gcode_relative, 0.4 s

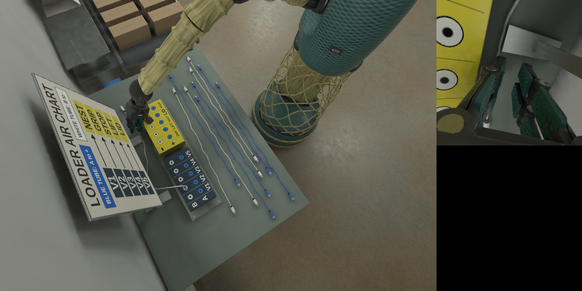R 890 -665 878, 36 -23 -90, 77 -48 43, 20. Base. Camera 1116 -165 1809, -32 -12 -94, -45 89 4

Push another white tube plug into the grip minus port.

G91 G1 X-25.8 Y-44.5 Z16.9 A2.3 B3.7 C0.1 S34.2
